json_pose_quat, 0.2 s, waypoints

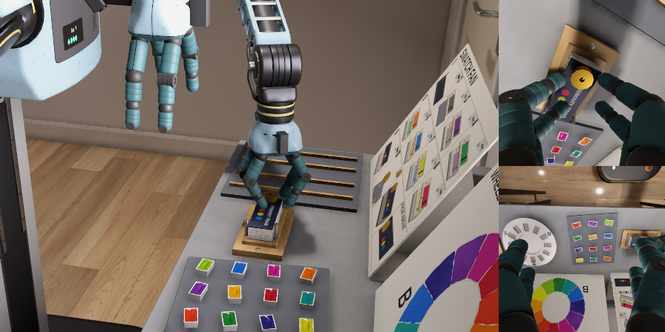R 366 -348 320, 0 0 -100, 0 100 0, 112, tips 19 -66 131, 19 66 131, -19 66 131, -19 -66 131. L 475 -91 64, 3 -8 -100, 91 41 0, 33, tips 19 24 131, 19 -24 131, -19 -23 131, -19 24 131. Base. Camera 579 -1092 611, -13 89 -44, 99 16 3
{"right": {"position": [0.366, -0.348, 0.320], "rotation": [0.001, 0.000, -1.000, -0.001], "gripper": 0.112, "thumb": [0.019, -0.066, 0.131], "index": [0.019, 0.066, 0.131], "middle": [-0.019, 0.066, 0.131], "ring": [-0.019, -0.066, 0.131]}, "left": {"position": [0.475, -0.091, 0.064], "rotation": [0.035, 0.544, 0.838, -0.025], "gripper": 0.033, "thumb": [0.019, 0.024, 0.131], "index": [0.019, -0.024, 0.131], "middle": [-0.019, -0.023, 0.131], "ring": [-0.019, 0.024, 0.131]}, "base": [0.000, 0.000, 0.000]}

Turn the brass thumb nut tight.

{"left": {"position": [0.484, -0.083, 0.063], "rotation": [0.040, 0.236, 0.971, -0.011], "gripper": 0.032, "middle": [-0.019, -0.024, 0.131]}}
